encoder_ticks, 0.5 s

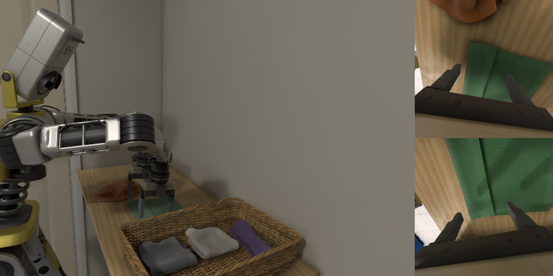R joints 103 28 -123 98 -75 65 -33, 418 -129 57, -12 -1 -99, 99 7 -12, 91. L joints 82 23 -96 94 89 -83 -15, 410 51 57, -12 -1 -99, 99 6 -12, 92. Torso joints 446. Base. Camera 180 -1028 532, 43 88 -21, 90 -43 4
3216,2371,643,3164,1197,2792,1678,91,2984,2305,956,3117,3060,1102,1875,92,446,0,0,2048

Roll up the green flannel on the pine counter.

3250,2377,618,3280,1084,2725,1819,91,2994,2321,934,3227,2970,1126,1981,92,446,0,0,2048
